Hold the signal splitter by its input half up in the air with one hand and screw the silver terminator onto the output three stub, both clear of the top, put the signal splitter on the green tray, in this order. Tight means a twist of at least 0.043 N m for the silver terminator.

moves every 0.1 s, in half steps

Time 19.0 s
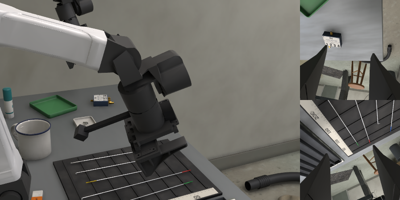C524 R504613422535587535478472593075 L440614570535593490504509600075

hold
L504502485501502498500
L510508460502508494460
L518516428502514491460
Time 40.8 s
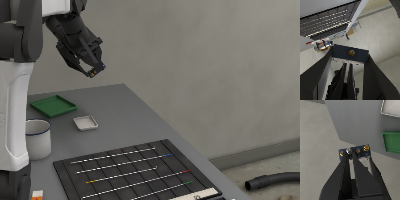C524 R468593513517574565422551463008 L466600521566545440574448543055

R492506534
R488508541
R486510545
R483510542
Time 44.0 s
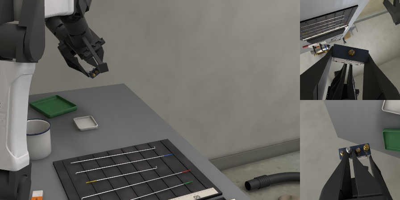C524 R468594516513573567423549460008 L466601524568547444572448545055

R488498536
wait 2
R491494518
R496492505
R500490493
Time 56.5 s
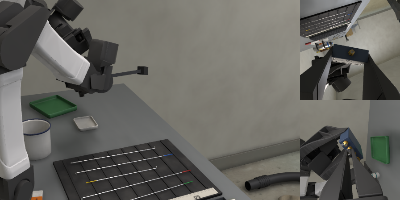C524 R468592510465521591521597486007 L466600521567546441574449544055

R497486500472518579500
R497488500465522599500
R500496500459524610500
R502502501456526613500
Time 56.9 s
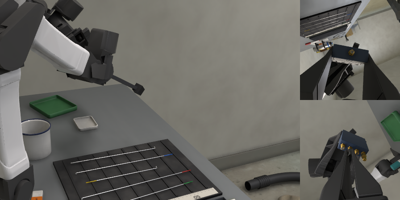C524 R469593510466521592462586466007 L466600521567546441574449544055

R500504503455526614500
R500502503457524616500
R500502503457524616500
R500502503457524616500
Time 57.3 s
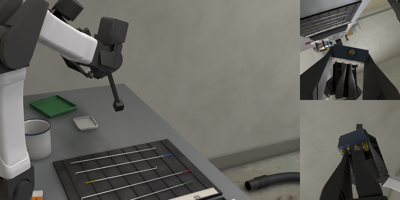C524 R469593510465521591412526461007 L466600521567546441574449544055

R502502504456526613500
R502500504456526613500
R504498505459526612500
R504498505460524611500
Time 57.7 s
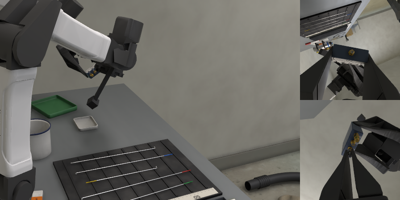C524 R468593510465521591416450480007 L466600521567546441574449544055

R503504502459524612500
R502510501456526613500
R502510501456526613500
R502510501458526611500
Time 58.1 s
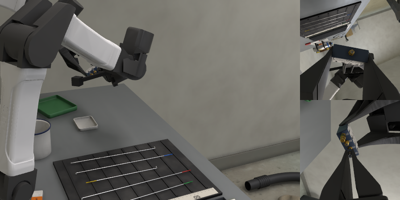C524 R469593510465522591471405511007 L466600522567546441574448544055

R502512501458526614500
R500510500458526611500
R496502502465522594500
R497496500473518575510
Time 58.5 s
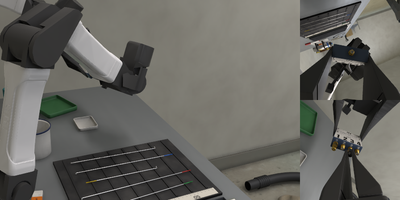C524 R468592510465521591539415535007 L466600522567546441574448544055

R497496500485510546500
hold
R494494501499502504500
hold
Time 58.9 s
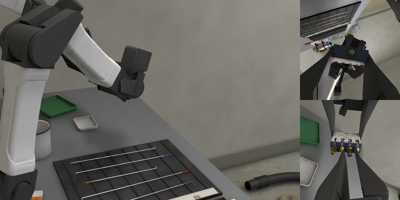C524 R468592510465521591557428538017 L466600522567546441574448544055

R496496499
hold
hold
R500492497509494474500
R504488498521490446500
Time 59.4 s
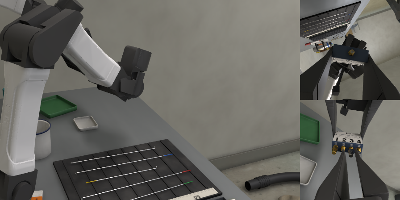C524 R468593510465522591550422537017 L466600522567546441574448544055

R504484498532482416500
R507482500538480398500
R504484501541478388500
R500484500542476386500
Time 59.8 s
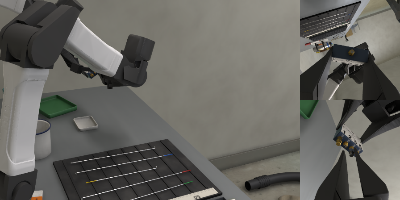C524 R469593510466522592488403519017 L466600522567546441574448544055

R500482500542474383500
R497482500543472384500
R496488499542472386500
R494494498541472388500
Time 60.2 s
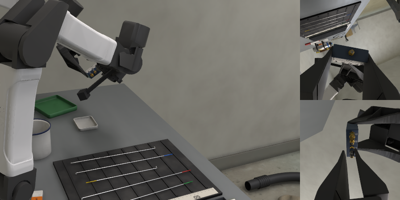C524 R469593510466523591424436488017 L466600522567546441574448544055

R496492499542474386500
R497492498543474384500
R497494498542474386500
R498496499541474388500
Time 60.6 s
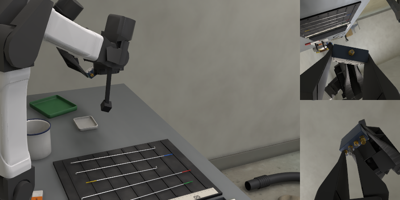C524 R468592510467522592407508464017 L466600522567546441574448544055

R498496499542474386500
R497494498542474386500
R497492498542474386500
R496492499543472384500
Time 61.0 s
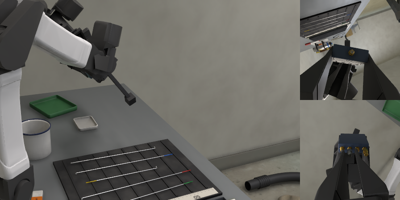C524 R468593510467523592446575462017 L466600522567546441574448544055

R497500500541472388500
R498510503537474392497
R499508502535476406500
R500508500527480425497
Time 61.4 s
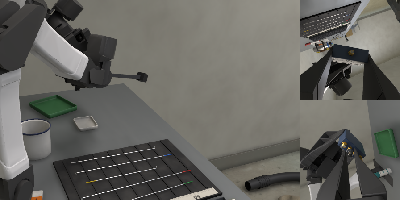C524 R469593510467522592511597481011 L466600522567546441574448544055

R500512500514488455500
R498512499504496485497
R500498500493504520500
R499488502485512549500
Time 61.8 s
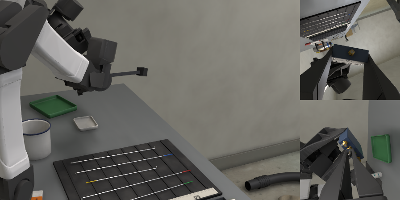C524 R468593511466522591516597482008 L466600522567546441574448544055

R499486502473520578500
R500486500465526599497
R503496500459528612500
R506504499458528614500
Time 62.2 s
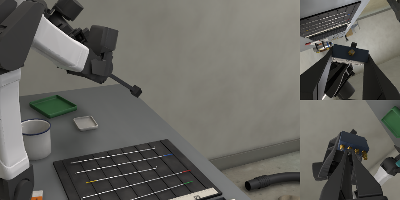C524 R468593511467522592453580463008 L466600521567546441574448544055

R503504500457528616500
R504504501457528616500
R504504501457528616500
R504504501457528616500
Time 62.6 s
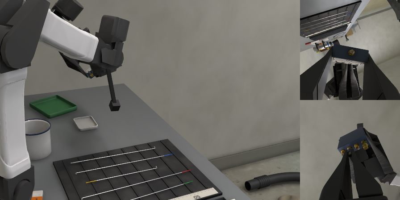C524 R468593511466522591409516462007 L466600521567545441574448544055

R504504501458528614500
R504504501458528614500
R506500502458528614500
R506500502459528612500
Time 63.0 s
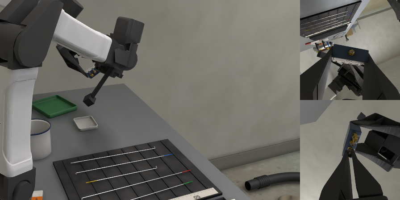C524 R468593510466522592420442485007 L466600521567545441574448544055

R504506501459528612500
R504512498458528614500
R502512497458526614500
R502512497458528614500
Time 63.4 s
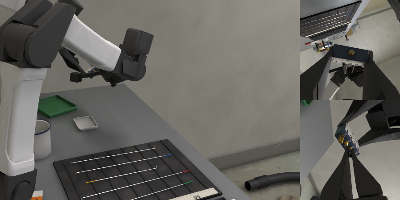C524 R469593510467522592480403516007 L466600521567545441574448544055

R502512497457528616500
R501512498458526611500
R498504499466522597500
R497496498474518576510
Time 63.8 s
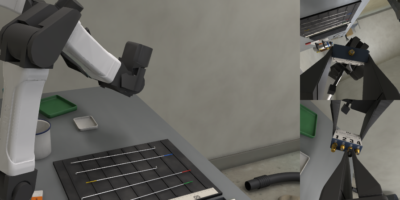C524 R468592510467522592546419536010 L466600521567545441574448543055

R497496498485512546500
hold
R497494498499502504500
hold
hold
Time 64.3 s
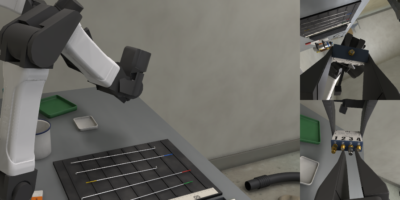C524 R469593510467523592558429539017 L466600521567545441574448543055

R500486497511494473500
R502482497521488446500
R502478497532480416500
R502476497538474398500
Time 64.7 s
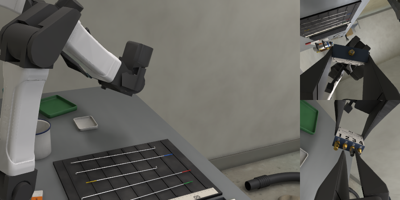C524 R469593510467523592525409532017 L466600521567545441574448543055

R501478498540472389500
R498478499540472385500
R500480500542474386500
R496482502543472384500
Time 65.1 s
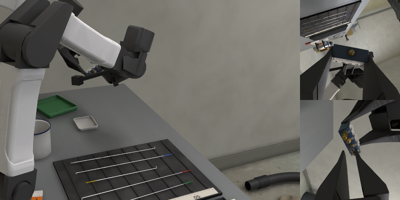C524 R469592510468524592452412506017 L466600521567545441574448543055

R494488501542470386500
R494494498538470388500
R498490499542472386500
R497488500543472384500
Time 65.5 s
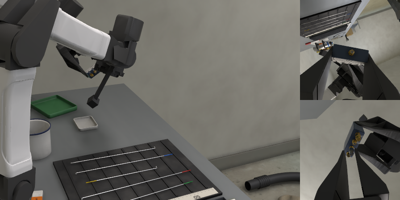C524 R469592510467523591408469475017 L466600521567545441574448543055

R497490498543472384500
R496496499542472386500
R497496498541472388500
R498496499541472388500
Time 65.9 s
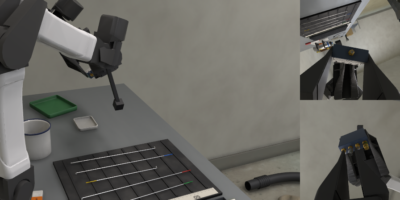C524 R468592510467523591420544460017 L466600521567545441574448543055

R498492499543472384500
R496492499542472386500
R496500502539472386500
R498510503537472390497
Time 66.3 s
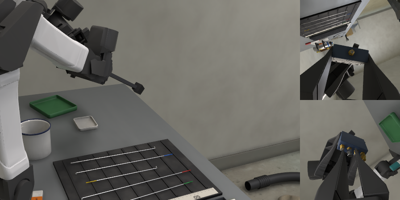C524 R468593510467524591479592468017 L466600521567545441574448543055

R499508502533476404500
R500506500527480425497
R500510500517488455500
R500510500505494484497
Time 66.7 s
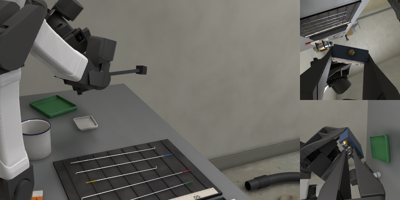C524 R468593510467524592523596484009 L466600521567545441574448543055

R500498500494504518500
R497486500485512549497
R499482502474522581500
R500484500465526599500
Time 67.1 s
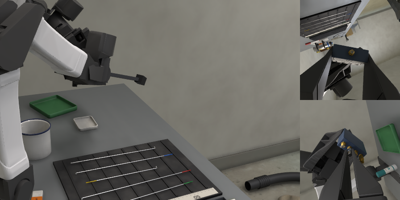C524 R468592511467523591487595471008 L466600521567545441574448543055

R504492498462530609500
R504500498459530612500
R504502501459530612500
R506504502458530614500
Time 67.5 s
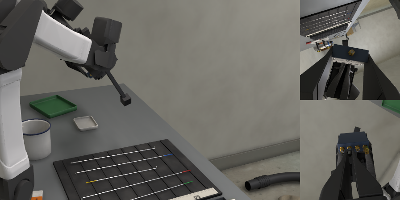C524 R468592510467523591424551459008 L466600521566545440574448543055

R504504501458530614500
R506504499458530614500
R506504499458530614500
R506504499457530616500
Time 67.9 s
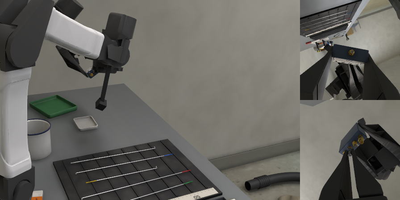C524 R468592510467523592407477472008 L466600521566545440574448543055

R507502500460530615500
R507500500461528614500
R506506499459528612500
R502512497457528616500
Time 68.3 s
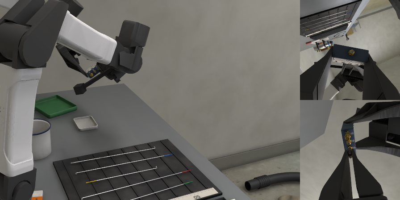C524 R469592510467523592445416501008 L466600521566545440574448543055

R502512497457528616500
R502512497457530618500
R502512497457530616500
R500510497459528612500
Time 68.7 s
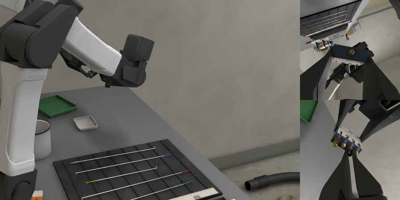C524 R469592510468524592518406531008 L466600521566545440574448543055

R497502498466524597500
R497494498474518576509
R497494498486512545500
R497494498495506519500
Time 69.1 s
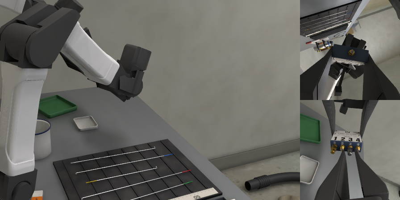C524 R469593510467524591559429539017 L466600521566545440574448543055

hold
hold
hold
R498482496512494471500
R501478496523486444500
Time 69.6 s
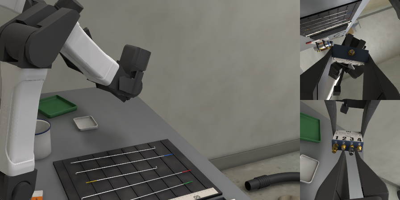C524 R468593509467524591552424539017 L466600521566545440574448543055

R500478497532478416500
R501478498538474401500
R500482500541474388500
R500482500542472383500
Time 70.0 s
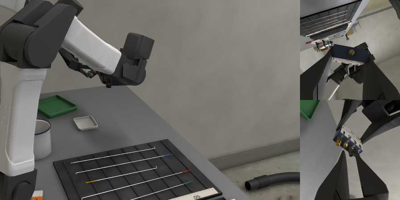C524 R468592509467524591489403522017 L466600521566545440574448543055

R500482500542472383500
R496482502542470386500
R493490500542470386500
R494494498539472386500
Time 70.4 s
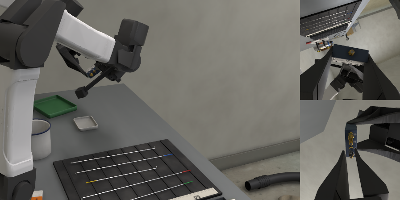C524 R468592509467524591425435490017 L466600521566545440574448543055

R498492499540472385500
R498494499540472385500
R497496498540472385500
R495498496539472386500
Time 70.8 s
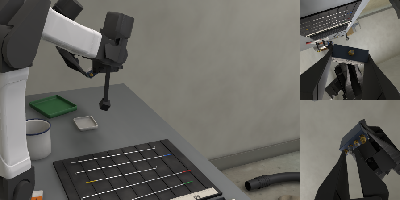C524 R468592510468524592406507465017 L466600521566545440574448543055

R497496498539472386500
R498494499542472386500
R497492500542470386500
R496494499540470385500
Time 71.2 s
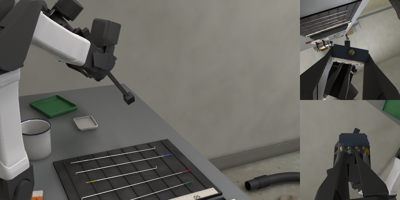C524 R468592510467524592445574461017 L466600521566545440574448543055

R496502502539470386500
R496510502537472390497
R500508500533476404500
R502504501528480423497
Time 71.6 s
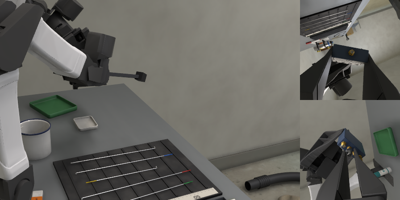C524 R468592510468524592511597478012 L466600521566545440574448543055

R500508500515488454497
R500510500505494484497
R500496500495504519500
R497484500485512549497
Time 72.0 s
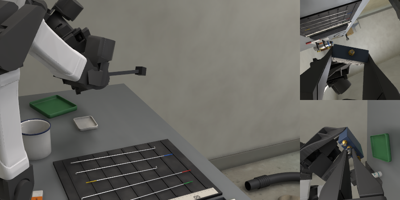C524 R468592510467524592516597481009 L466600521566545440574448543055

R499482502475520579500
R500484500467526598500
R503492500463530608500
R506500499459530612500
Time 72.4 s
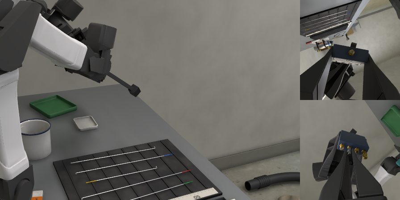C524 R468592510468524592452579463008 L466600521566545440574448543055

R504504501458530614500
R504504501458530614500
R504504501458530614500
R506504499458530614500
